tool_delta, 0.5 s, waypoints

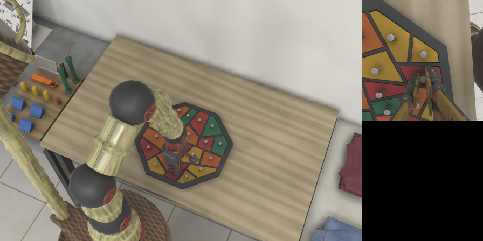R -29 1517 727, 0 100 0, -53 0 -85, 10. Base. Camera 1550, -1 85 53, 100 1 0

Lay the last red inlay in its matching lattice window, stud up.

R500500500500500500514
